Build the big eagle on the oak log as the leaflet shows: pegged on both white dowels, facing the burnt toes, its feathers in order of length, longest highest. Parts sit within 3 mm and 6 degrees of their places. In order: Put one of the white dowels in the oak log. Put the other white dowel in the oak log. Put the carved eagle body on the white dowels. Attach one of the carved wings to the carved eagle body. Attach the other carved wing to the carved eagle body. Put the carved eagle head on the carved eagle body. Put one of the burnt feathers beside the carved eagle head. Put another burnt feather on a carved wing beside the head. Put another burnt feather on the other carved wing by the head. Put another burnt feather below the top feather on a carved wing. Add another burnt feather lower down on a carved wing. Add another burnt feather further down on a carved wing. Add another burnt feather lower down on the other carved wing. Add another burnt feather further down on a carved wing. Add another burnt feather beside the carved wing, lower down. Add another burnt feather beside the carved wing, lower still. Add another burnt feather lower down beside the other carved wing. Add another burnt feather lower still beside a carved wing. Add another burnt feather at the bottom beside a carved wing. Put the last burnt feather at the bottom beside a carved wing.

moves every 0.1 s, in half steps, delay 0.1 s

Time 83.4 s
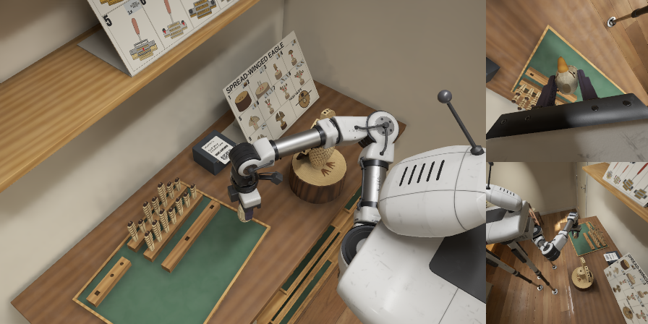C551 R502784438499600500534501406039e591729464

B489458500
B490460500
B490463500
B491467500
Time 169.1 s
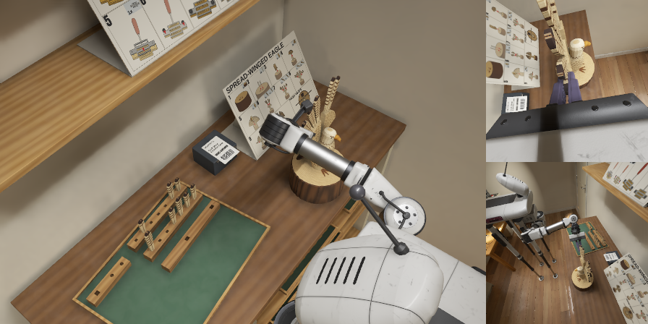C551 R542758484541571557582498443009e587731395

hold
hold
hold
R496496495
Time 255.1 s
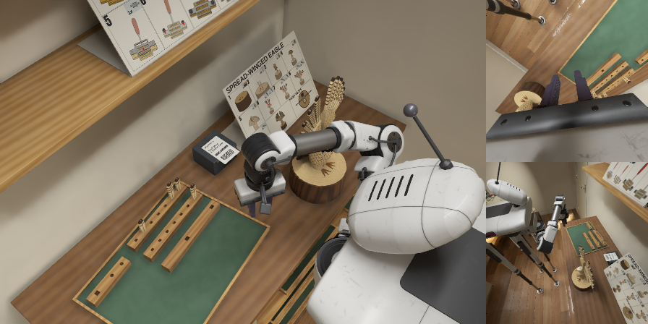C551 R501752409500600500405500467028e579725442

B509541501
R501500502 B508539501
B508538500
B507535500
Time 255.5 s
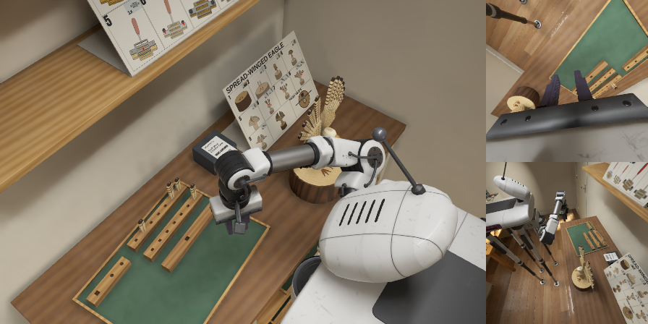C551 R489752400500600500406500467028e566725431

B507532500
B506529501
B505527500
B505524500
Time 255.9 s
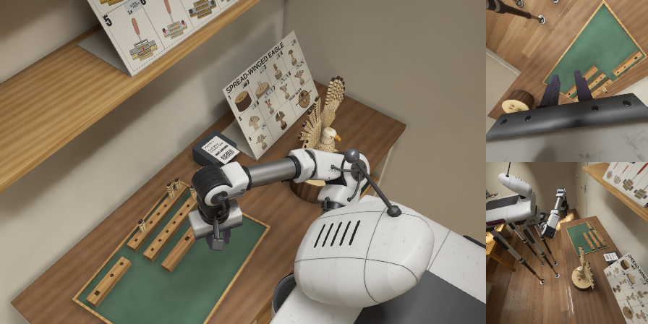C551 R478752390500600500406500467028e556725423

B504520500
B503516500
B502512500
B502509500
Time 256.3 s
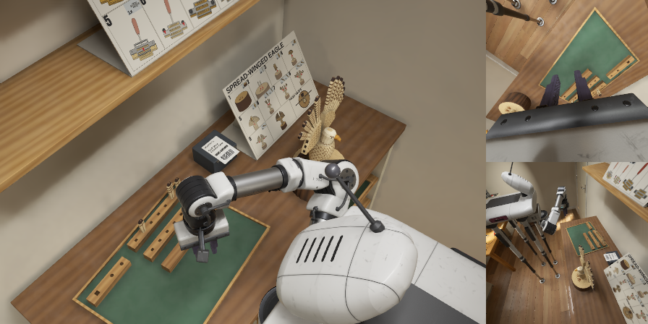C551 R473752386500600500406500467028e550725418

B502505500
hold
hold
hold
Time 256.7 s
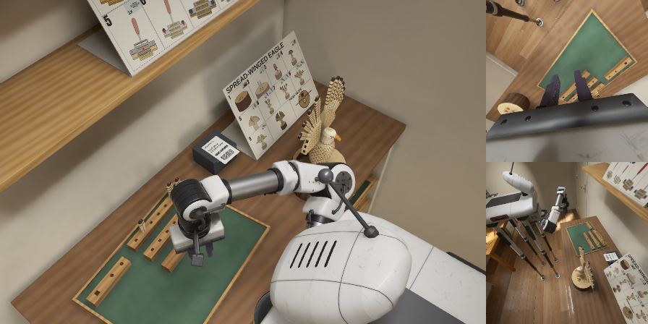C551 R471752385500600500406500467028e549725418

hold
hold
hold
hold
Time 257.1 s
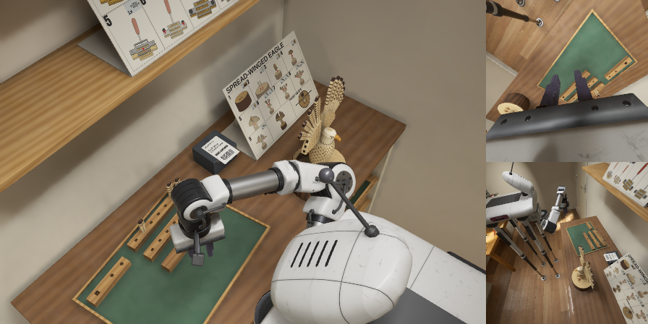C551 R472752385500600500406500467028e549725418

R494508516500490500500
R488518535500478500500e499514507
R478528557500462500500e503518507
R474536575500450500500e505518506
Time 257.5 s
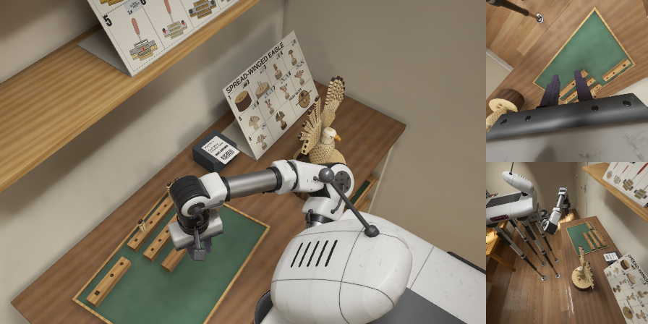C551 R468756393500600500414500449028e549727419

R466548596500436500500e500522509
R458556613500424500500e495518509
R456560623500418500500e487516510
R457560624500418500500e480518514
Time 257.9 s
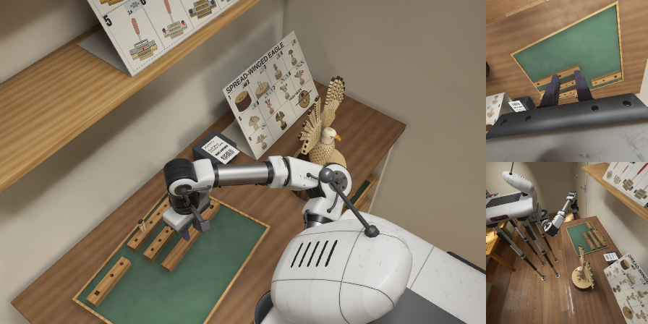C551 R461766413501600500446500416028e548732421

R456560625501418502500e470528521
R455560623501418502500e464528522
R456560625501416502500e454534524
R456560625501416502500
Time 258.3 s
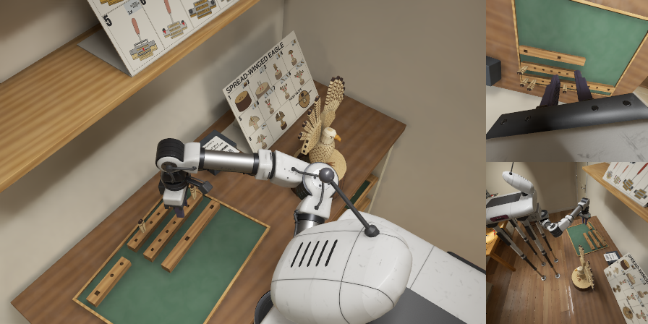C551 R453779439500600500502500400028e540738426

R456562625501418502500
R455564623503418501500
R455562619503420501500
R458558611503424501500
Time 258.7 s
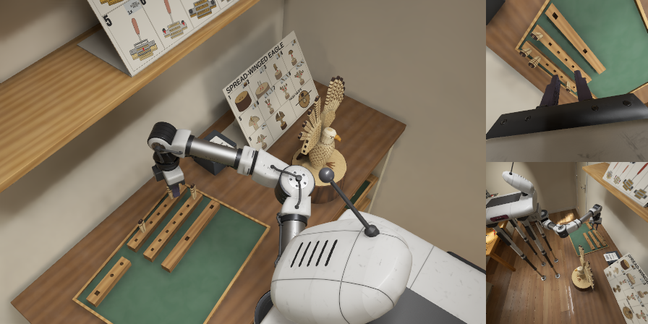C551 R443793467500600500562500422028e526747430

R465552594501436502500
R474546575501450502500
R482540551503468501500
R488534530503480501500
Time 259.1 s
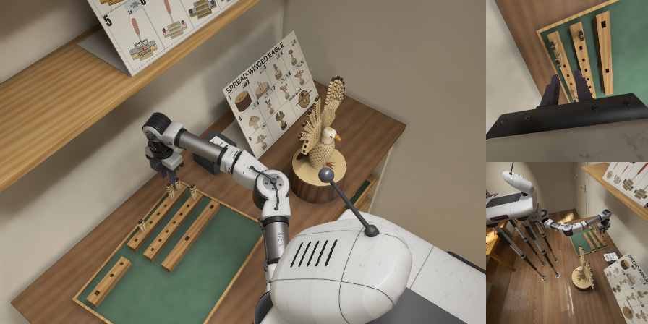C551 R438803481500600501584500445028e514753431

R493528514
R495520504
R498510501
hold
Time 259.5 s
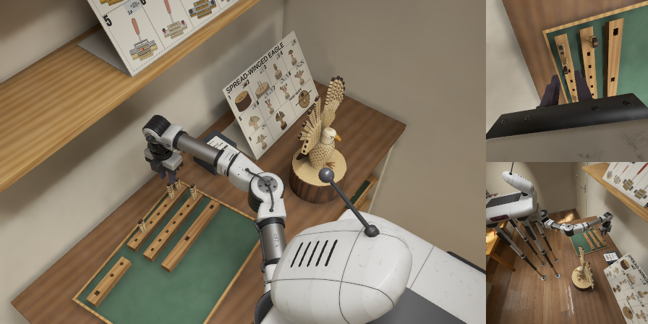C551 R437806482500600501585501447028e512755431

hold
hold
R499522503
R498544505500498500500
R500560504
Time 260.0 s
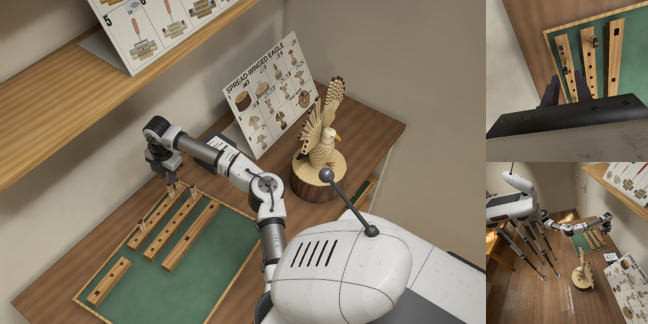C551 R437809482500600501585501447028e512757432

R499560503
R501548502
R500532500
R500516500
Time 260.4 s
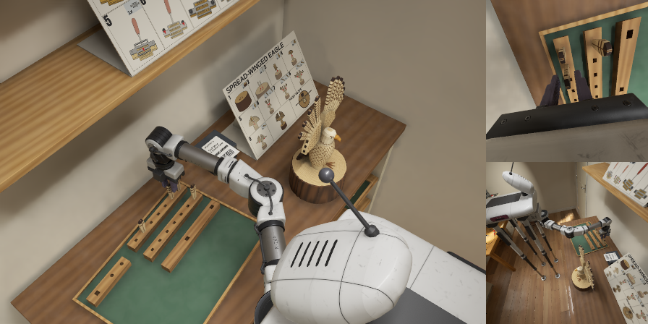C551 R437820483500600501585501448028e513762432

hold
hold
R500500500
R500500500498500501472
hold
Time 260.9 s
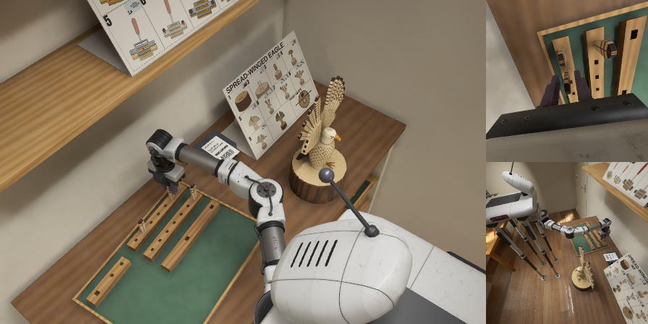C551 R437821483500600501585501448028e512762432

R500500500500500500500
hold
hold
hold
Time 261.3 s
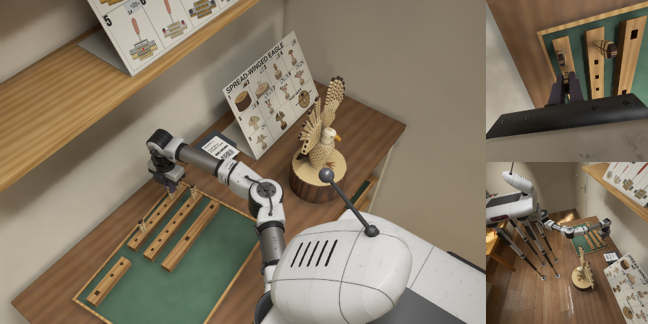C551 R437821483500600501585501448007e512762432

R500498500
R500488500
R500474500
R503456496
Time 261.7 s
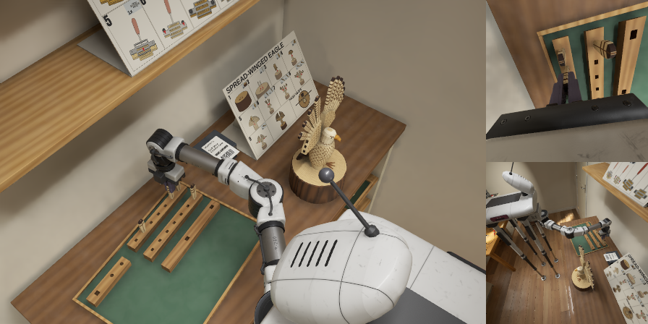C551 R437819483500600501585501448006e512761432

R506440490502500499500
R522420472505500497500
R539408452509502491500
R566406442514502487500
